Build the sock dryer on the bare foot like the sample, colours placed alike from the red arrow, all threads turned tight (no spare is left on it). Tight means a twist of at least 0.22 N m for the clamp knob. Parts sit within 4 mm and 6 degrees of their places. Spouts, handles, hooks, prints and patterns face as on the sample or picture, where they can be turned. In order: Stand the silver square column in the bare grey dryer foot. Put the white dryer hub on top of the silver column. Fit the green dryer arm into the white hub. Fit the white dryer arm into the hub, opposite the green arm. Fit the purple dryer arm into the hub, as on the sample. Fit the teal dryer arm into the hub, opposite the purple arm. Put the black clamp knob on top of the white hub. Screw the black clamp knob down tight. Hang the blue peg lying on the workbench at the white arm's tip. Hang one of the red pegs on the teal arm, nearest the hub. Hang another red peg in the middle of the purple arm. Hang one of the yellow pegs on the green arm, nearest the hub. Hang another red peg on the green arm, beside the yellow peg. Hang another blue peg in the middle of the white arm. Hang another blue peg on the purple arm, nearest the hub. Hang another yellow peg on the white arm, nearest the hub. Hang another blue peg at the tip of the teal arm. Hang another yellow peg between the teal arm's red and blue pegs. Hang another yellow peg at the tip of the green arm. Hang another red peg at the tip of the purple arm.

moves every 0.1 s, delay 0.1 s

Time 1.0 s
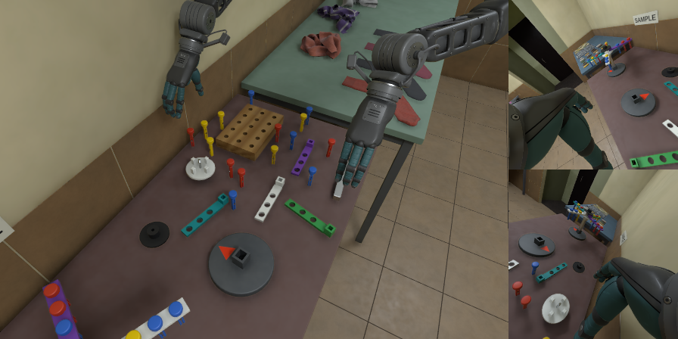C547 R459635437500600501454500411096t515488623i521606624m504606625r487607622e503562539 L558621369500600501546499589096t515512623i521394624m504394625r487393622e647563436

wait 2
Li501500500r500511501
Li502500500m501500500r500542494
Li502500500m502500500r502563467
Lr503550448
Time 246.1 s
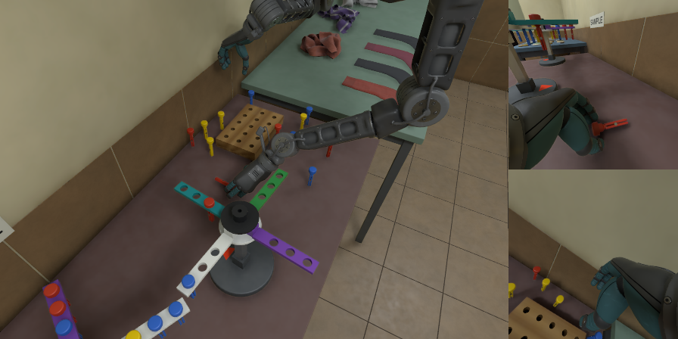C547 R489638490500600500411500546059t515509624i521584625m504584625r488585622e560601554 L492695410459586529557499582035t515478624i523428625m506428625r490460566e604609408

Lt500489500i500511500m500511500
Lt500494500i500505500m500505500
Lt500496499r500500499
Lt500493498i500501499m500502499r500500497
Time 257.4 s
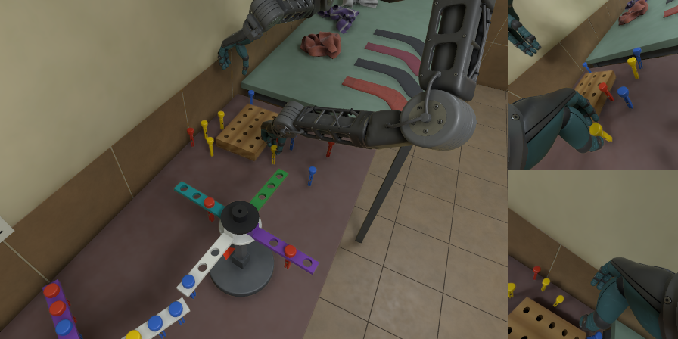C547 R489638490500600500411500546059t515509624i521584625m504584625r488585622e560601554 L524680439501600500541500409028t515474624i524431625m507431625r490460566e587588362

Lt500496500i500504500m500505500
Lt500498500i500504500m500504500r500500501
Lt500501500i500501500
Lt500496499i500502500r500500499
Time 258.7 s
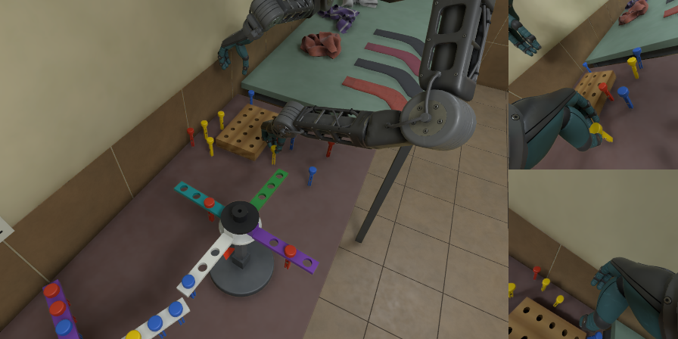C547 R489638490500600500411500546059t515509624i521584625m504584625r488585622e560601554 L523680439501600500541500409018t515469624i524436625m507436625r490459559e587588362

L500483495501497500500
L500469487500494500500r500499499
L499459479500491500500
L499454471500487500500
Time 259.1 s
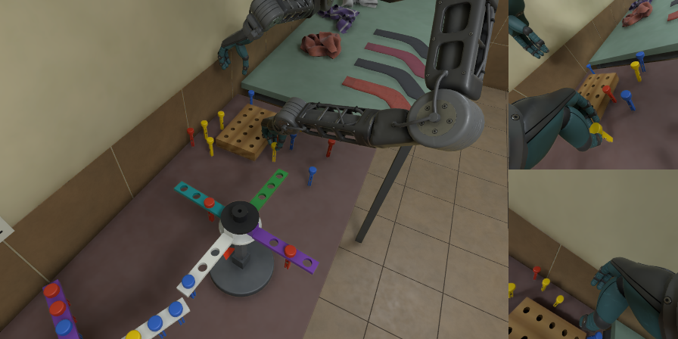C547 R489638490500600500411500546059t515509624i521584625m504584625r488585622e560601554 L523671436501600501546500411018t515469624i524436625m507436625r490458557e592584357

L498454466500485499500r500499499
L497456463500483499500
L495458461500482500500
L494461459500481500500
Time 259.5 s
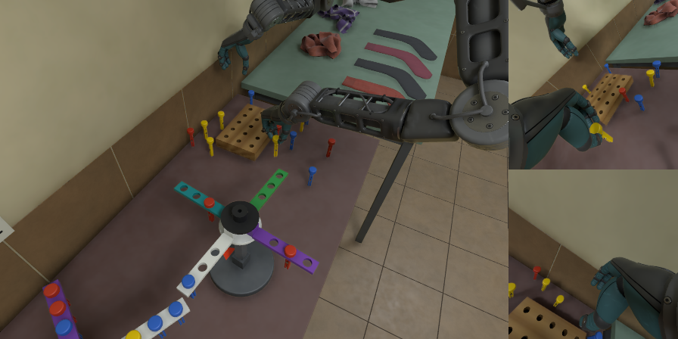C547 R489638490500600500411500546059t515509624i521584625m504584625r488585622e560601554 L523653423501600501564500423018t515469624i524436625m507436625r490457556e602573349

L493463458500481500500
L491465458500481500500
L491465457500481500500
L491466456500480500500
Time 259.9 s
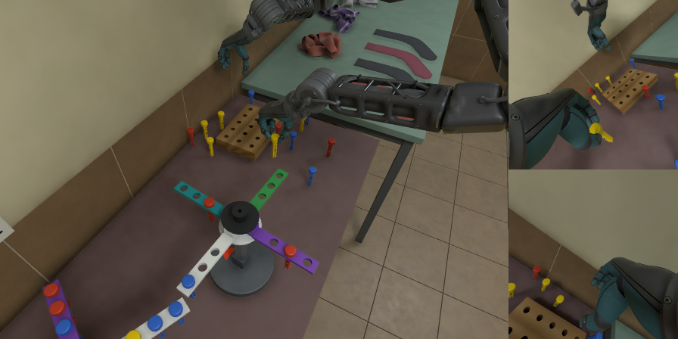C547 R489638490500600500411500546059t515509624i521584625m504584625r488585622e560601554 L520638406501600501582500442018t515469624i524436625m507436625r490457556e611561343

L492466455500480500500
L492470453499480500500
L491475450499481500500
L489484447500481500500
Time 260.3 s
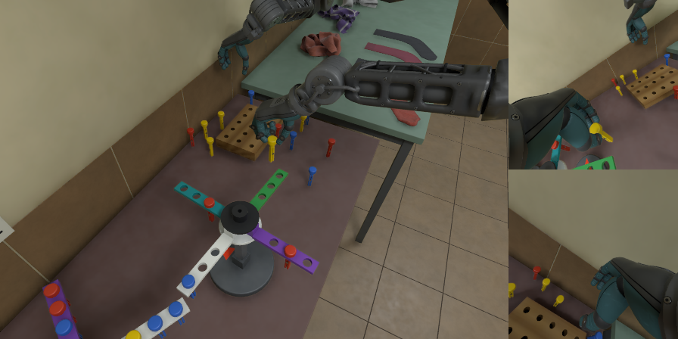C547 R489638490500600500411500546059t515509624i521584625m504584625r488585622e560601554 L517625387501600501594500467018t515469624i524436625m507436625r490457556e617549341

L488493446500482500500
L489503453500485500500
L492511467500489500500
L496513482500494500500
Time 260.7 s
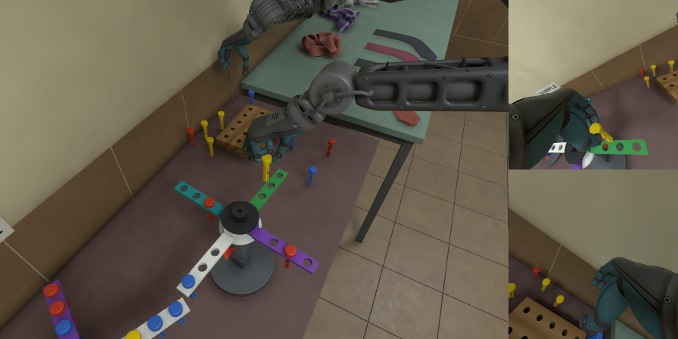C547 R489638490500600500411500546059t515509624i521584625m504584625r488585622e560601554 L512623367500600501599500489018t515469624i524436625m507436625r490457556e618546340

L498508493t502493498
hold
hold
hold
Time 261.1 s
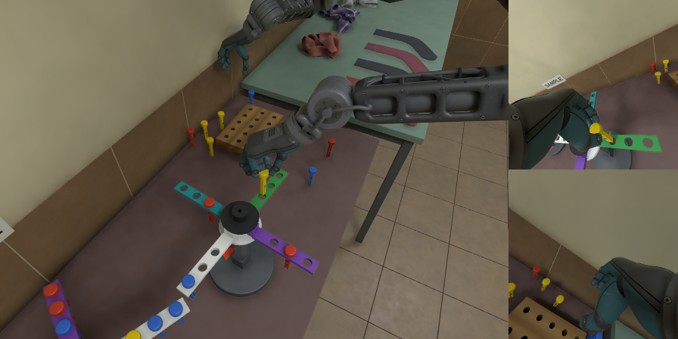C547 R489638490500600500411500546059t515509624i521584625m504584625r488585622e560601554 L512625364500600501600500493018t516470624i524436625m507436625r490457556e618547341

hold
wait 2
L501504500499501501500t500495499i499503499m500502499r500500501
L501508500499503502500r500501502
L501511500499503502500
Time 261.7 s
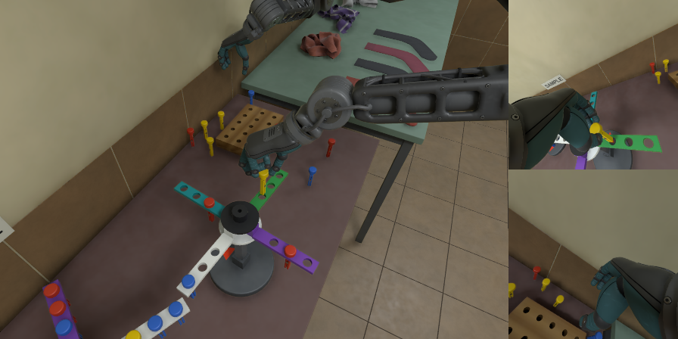C547 R489638490500600500411500546059t515509624i521584625m504584625r488585622e560601554 L512626364500600500600500492019t516470624i524436625m507436625r490457556e618548341

L500511500
L500517501
L500525501
L500530500e493513502
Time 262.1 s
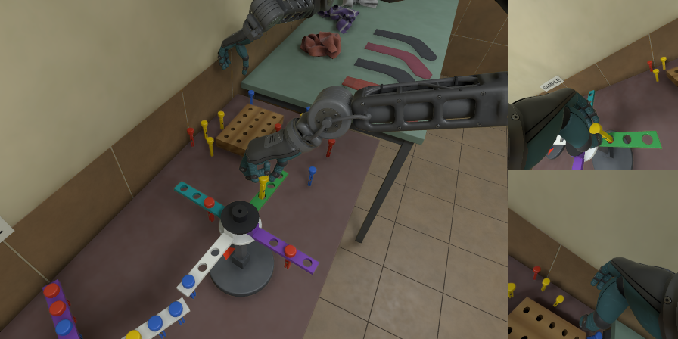C547 R489638490500600500411500546059t515509624i521584625m504584625r488585622e560601554 L512632364498600500599502490019t516470624i523436625m507436625r490458558e617551341

L500530500
L500525500
L500518501t500496499i500502499
L500509500t500499500i500501500m500501500
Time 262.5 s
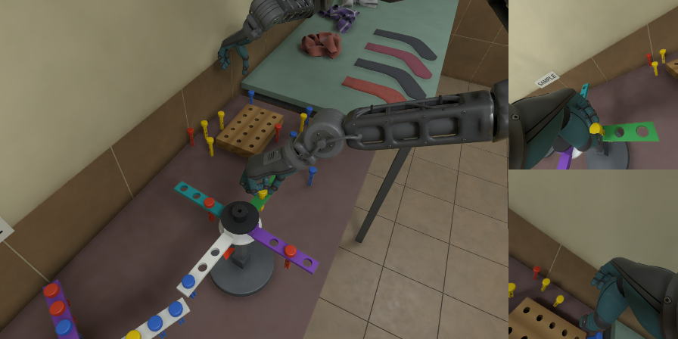C547 R489638490500600500411500546059t515509624i521584625m504584625r488585622e560601554 L512643364498600500599502490019t516470624i523436625m507436625r490458558e615556342

L500503500t500501500i500499500m500499500
Lt500503500i500497500m500497500
L500500500t500504500i500495500m500495500
Li500496500
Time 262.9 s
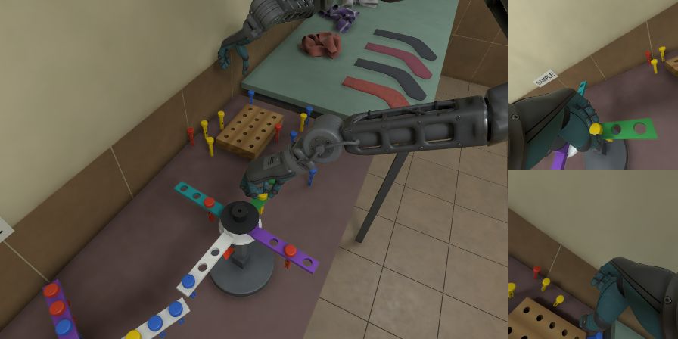C547 R489638490500600500411500546059t515509624i521584625m504584625r488585622e560601554 L512645364498600500599502490023t515472624i524434625m507434625r490458558e615556343

Li500498500
hold
hold
hold
L501490506500503500500t500503500i500497500m500497500r500501503
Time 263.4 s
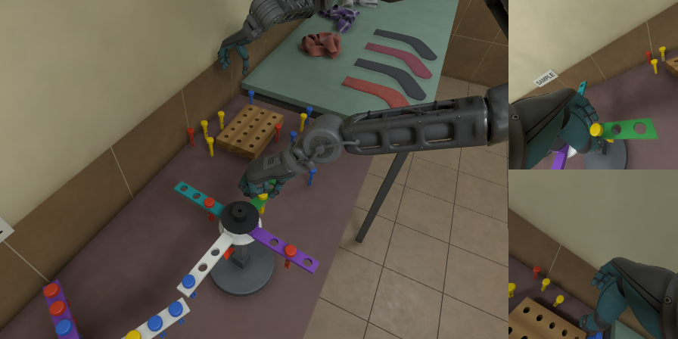C547 R489638490500600500411500546059t515509624i521584625m504584625r488585622e560601554 L512645364498600500599502490029t515475624i524431625m507431625r490458558e615556343

L502481515500506500500t500504500r500501505
L504480528500512500500r500501506
L506486540500517500500r500501505
L506493547500520500500
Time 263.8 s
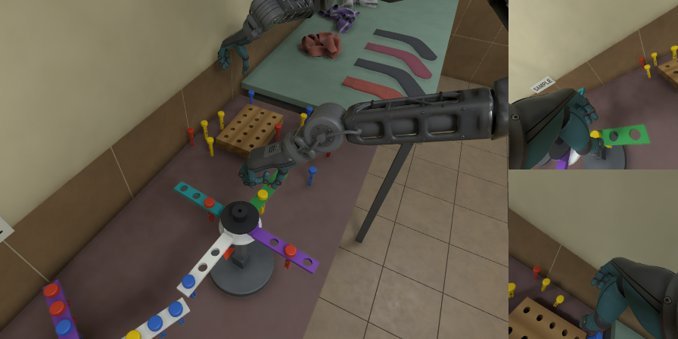C547 R489638490500600500411500546059t515509624i521584625m504584625r488585622e560601554 L513639372498600500598502478035t515478624i524428625m507428625r490459563e615554342

L506498550500520499500
L507502551500520499500r500500501
L507505551501520500500
L508509551501520500500
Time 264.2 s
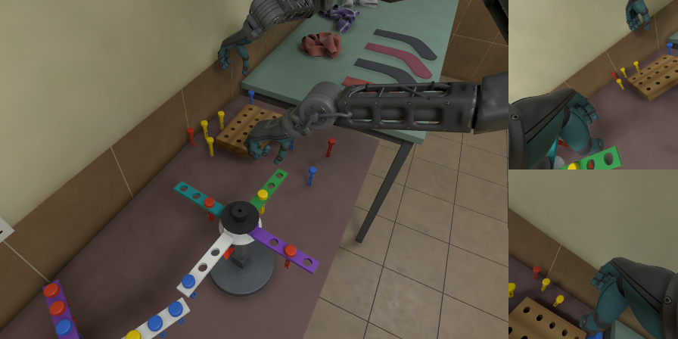C547 R489638490500600500411500546059t515509624i521584625m504584625r488585622e560601554 L515638392499600500588501452035t515479624i524428625m507428625r490460566e611559343

L507511552500520499500
L508513553500520499500
L508514553500519500500
L510517552500519500500
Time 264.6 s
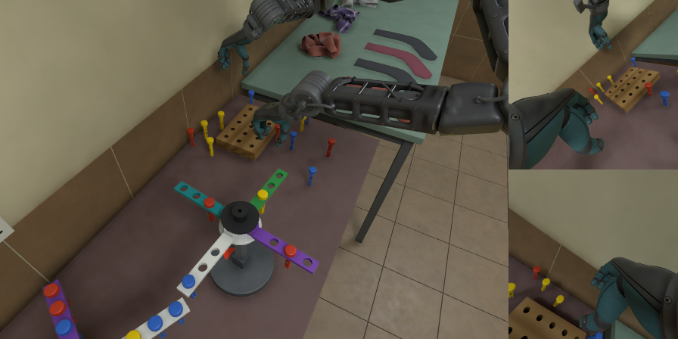C547 R489638490500600500411500546059t515509624i521584625m504584625r488585622e560601554 L518643413499600501571501430035t515479624i524428625m507428625r490460566e603569346

L510518552500520500500
L510519551500520499500e471524516
L510520550500520499500
L510522548500520499500
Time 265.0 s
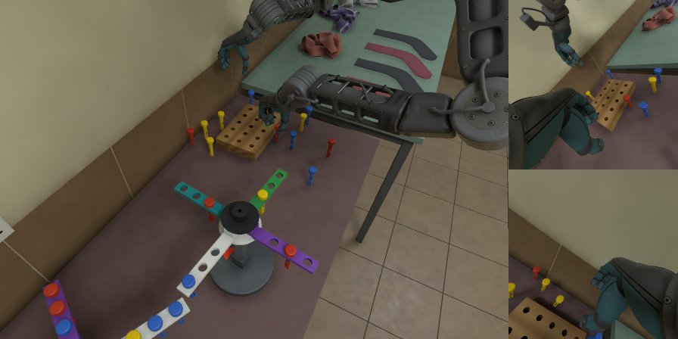C547 R489638490500600500411500546059t515509624i521584625m504584625r488585622e560601554 L522650434500600500550500413035t515479624i524428625m507428625r490460566e592579353

L510524547500520500500
L508525545500519500500
L508527544500519500500
L507529542500519500500
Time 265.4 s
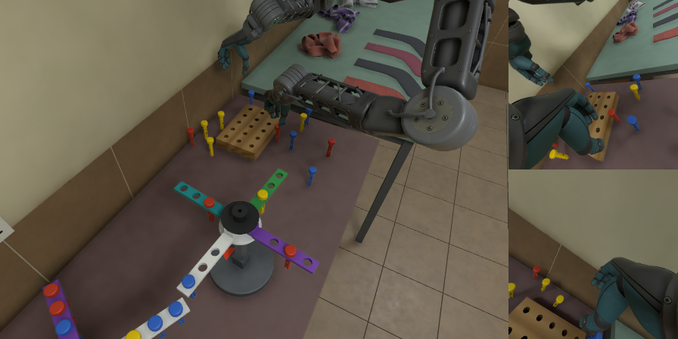C547 R489638490500600500411500546059t515509624i521584625m504584625r488585622e560601554 L525660452501600500524500403035t515479624i524428625m507428625r490460566e580588363

L506531539500519500500
L504529528500515500500
L502524518500509499500
L502515507500504499500
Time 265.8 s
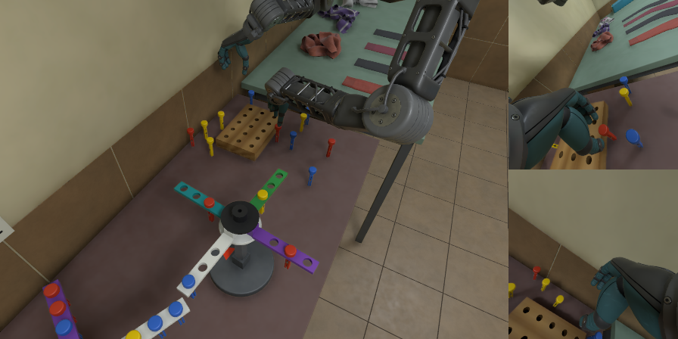C547 R489638490500600500411500546059t515509624i521584625m504584625r488585622e560601554 L527672466501600500501500400035t515479624i524428625m507428625r490460566e571593374

L500506503
L500501500
L500500500
hold
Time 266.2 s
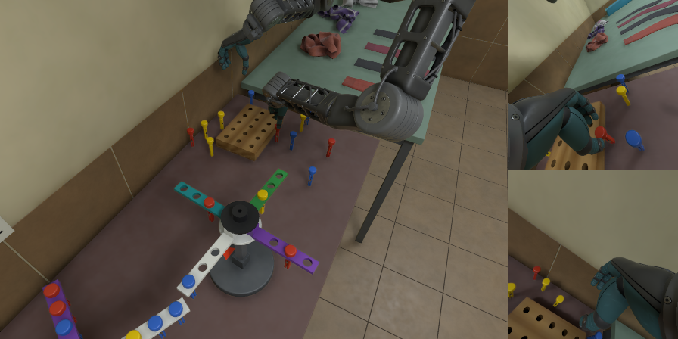C547 R489638490500600500411500546059t515509624i521584625m504584625r488585622e560601554 L528675468501600500499500400035t515479624i524428625m507428625r490460566e570594375

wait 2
L500505500
L500510500500500501500
L500513500
L500512500
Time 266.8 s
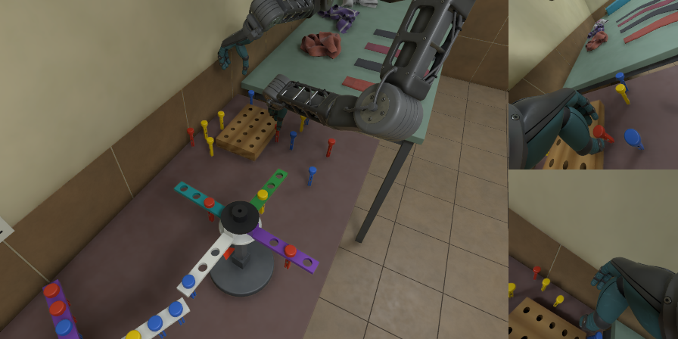C547 R489638490500600500411500546059t515509624i521584625m504584625r488585622e560601554 L528678468501600500499500400035t515479624i524428625m507428625r490460566e570595376

hold
hold
L500500500
Lt500488500i500511500m500511500
hold
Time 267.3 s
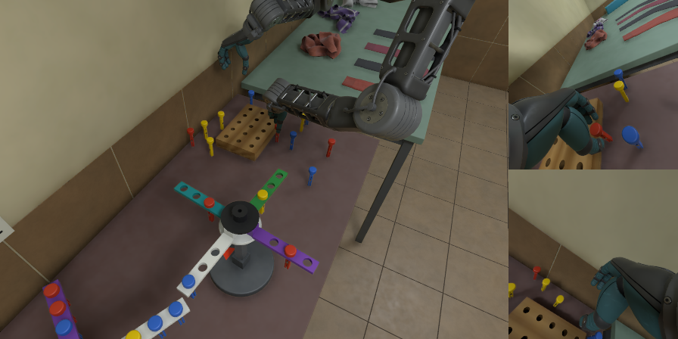C547 R489638490500600500411500546059t515509624i521584625m504584625r488585622e560601554 L528680468501600500499500400035t515478624i524428625m507428625r490460566e570595377

Lt500498500i500501500m500501500
Lt500494498i499501499m499502498r500500498
Lt501491497i499503499m499504498r500500497
Lr500500497
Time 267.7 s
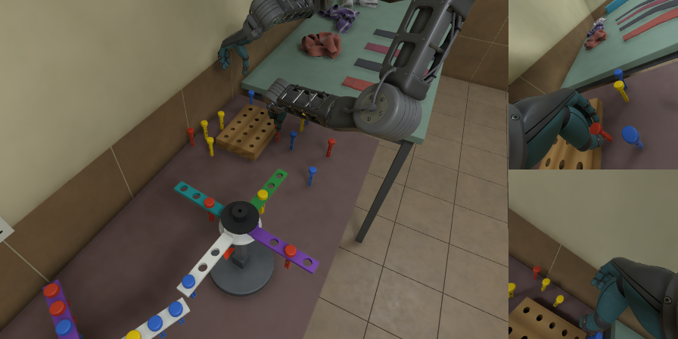C547 R489638490500600500411500546059t515509624i521584625m504584625r488585622e560601554 L528680468501600500499500400020t515470624i523435625m506435625r490460565e570595377

Li500505499r500500497
Lt500494499m500504499r500500497
Lr500500497
Li499504499r500500497
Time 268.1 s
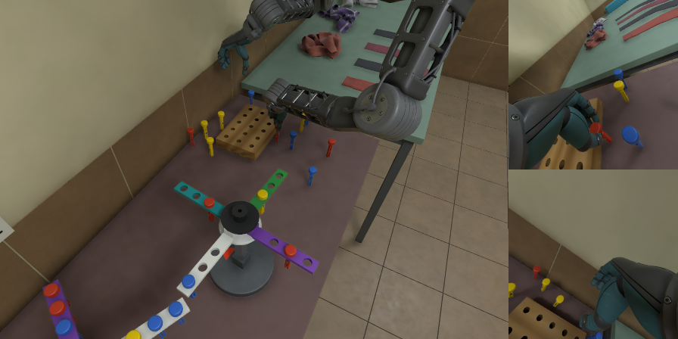C547 R489638490500600500411500546059t515509624i521584625m504584625r488585622e560601554 L528680468501600500499500400018t515469624i524436625m506436625r490460561e570595377

hold
L500498499t500492498i499503499r500499497
L500489495500498500500
L500477489500496500500
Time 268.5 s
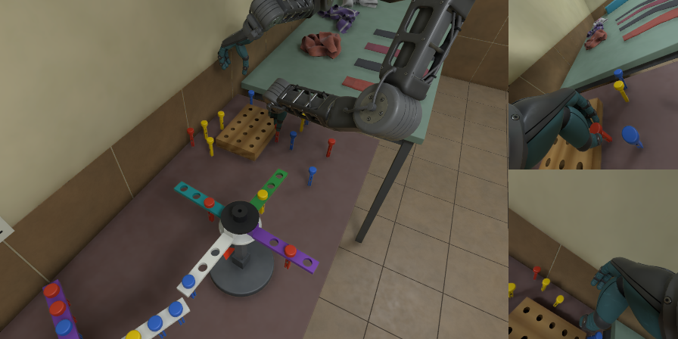C547 R489638490500600500411500546059t515509624i521584625m504584625r488585622e560601554 L528679467501600500499500400018t515470624i523436625m506436625r490459557e571595376

L500466477500491500500r500499499
L499461466500487500500
L499461457500484500500
L499463454500482500500
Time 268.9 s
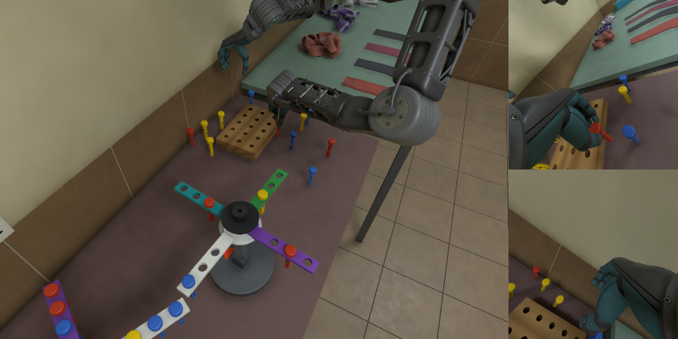C547 R489638490500600500411500546059t515509624i521584625m504584625r488585622e560601554 L527665457500600500513500401018t515469624i523436625m506436625r490458556e580588363

L498467453500481499500
L497470451500481499500
L495473449500480500500
L494475449500480500500
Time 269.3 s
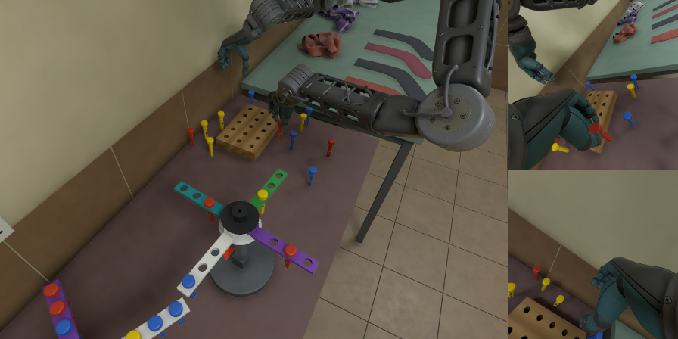C547 R489638490500600500411500546059t515509624i521584625m504584625r488585622e560601554 L527652438501600500538500407018t515469624i523436625m506436625r490458556e594577351

L493475450500480500500
L491474451500480500500
L490472451500480500500
L490470451500480500500
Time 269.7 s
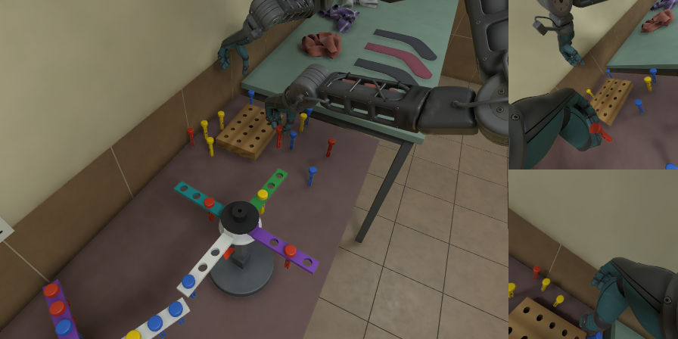C547 R489638490500600500411500546059t515509624i521584625m504584625r488585622e560601554 L524642418501600501562500422018t515469624i523436625m506436625r490458556e605565344

L490468452500480500500
L490468452500481500500
L490471450500481500500
L490474449500481500500
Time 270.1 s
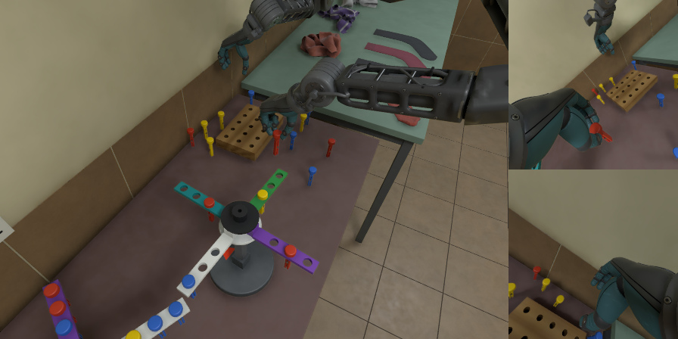C547 R489638490500600500411500546059t515509624i521584625m504584625r488585622e560601554 L520629398500600501581500441018t515469624i523436625m506436625r490458556e614552341

L492482447500481500500
L493490448500483500500
L496502459500488500500
L498510473500492500500
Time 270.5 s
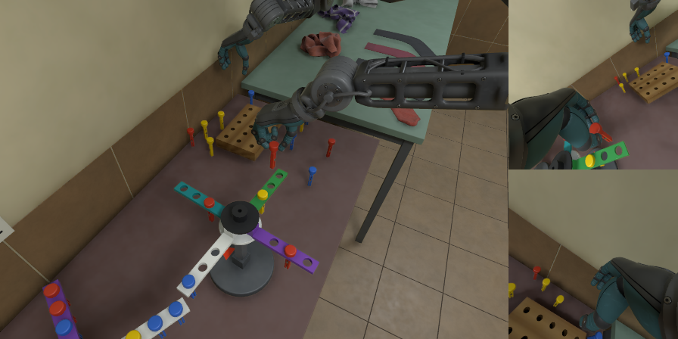C547 R489638490500600500411500546059t515509624i521584625m504584625r488585622e560601554 L517622377500600501593500463018t515469624i523436625m506436625r490458556e619544340

L499511488
L500505495
L500501499499500500500
hold
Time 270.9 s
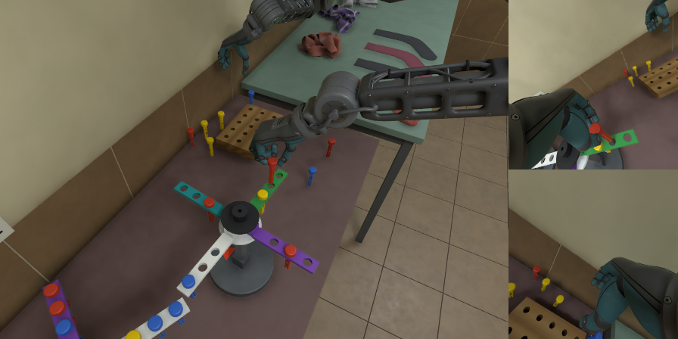C547 R489638490500600500411500546059t515509624i521584625m504584625r488585622e560601554 L517625372500600501595500468018t515469624i523436625m506436625r490458556e619544340

hold
hold
hold
L500504501500503500500
L500507501501505501500
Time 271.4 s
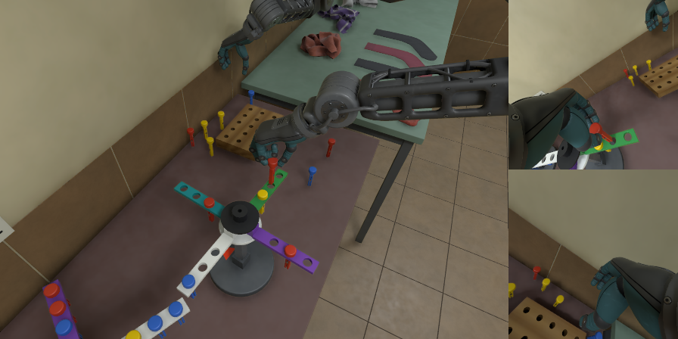C547 R489638490500600500411500546059t515509624i521584625m504584625r488585622e560601554 L517626372500600500595500468018t515469624i523436625m506436625r490458556e619544340

L500510501
L500511500
L500518500
L500524500
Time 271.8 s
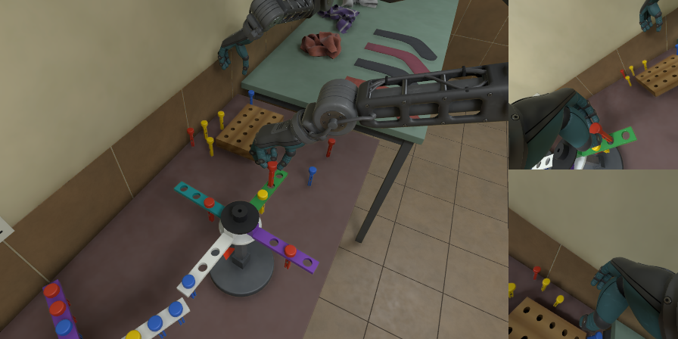C547 R489638490500600500411500546059t515509624i521584625m504584625r488585622e560601554 L517630373499600501593501464018t515469624i523436625m506436625r490458556e618547340

L500530500e491512501
L500530501
L500525500
L501518501t501494499i500502500m500503499r500499500
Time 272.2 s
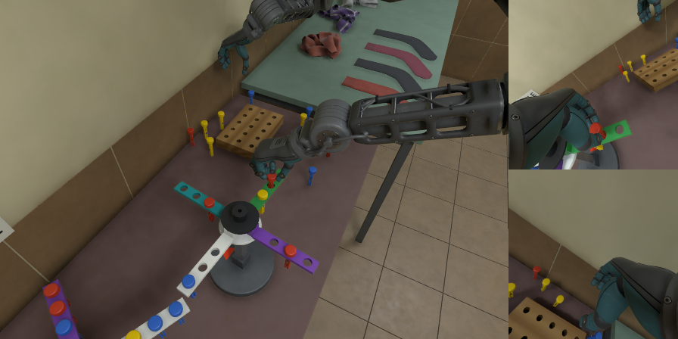C547 R489638490500600500411500546059t515509624i521584625m504584625r488585622e560601554 L517641373499600501593501464018t515469624i523436625m506436625r490458556e615552341

L500509500t500498500i500501500m500501500
L500503500t500501500i500499500m500499500r500501500
Lt500503500i500497500m500497500r500501500
Lt500504500i500495500m500495500
